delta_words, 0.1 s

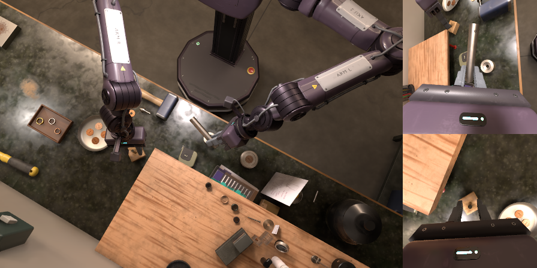R -220 894 110, 0 95 -32, -100 0 -2, 34. L 37 841 137, -64 75 -15, 49 56 67, 18. Camera 949, 0 98 18, 100 0 0

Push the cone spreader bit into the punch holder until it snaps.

R left 1 up 26 away 4 tipaway 0 L up 1 tipaway 0 close 18
